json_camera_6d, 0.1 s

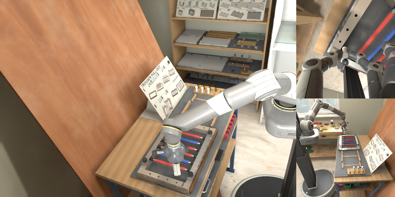R 138 341 1352, 13 77 62, -3 -62 78, 10, tips 0 -19 175, 30 95 176, 0 15 177, -30 95 176. Base. Camera 2060, -12 -81 -58
{"arm": {"position": [0.138, 0.341, 1.352], "rotation": [-0.991, 0.122, 0.053, -0.035, -0.622, 0.782], "gripper": 0.010, "thumb": [0.000, -0.019, 0.175], "index": [0.030, 0.095, 0.176], "middle": [0.000, 0.015, 0.177], "ring": [-0.030, 0.095, 0.176]}, "base": [0.000, 0.000, 0.000]}

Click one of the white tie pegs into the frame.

{"arm": {"position": [0.133, 0.361, 1.349], "rotation": [-0.992, 0.118, 0.049, -0.034, -0.616, 0.787], "gripper": 0.000, "thumb": [0.000, 0.005, 0.164], "index": [0.030, 0.095, 0.176], "middle": [0.000, -0.021, 0.157], "ring": [-0.030, 0.096, 0.176]}, "base": [0.000, 0.000, 0.000]}
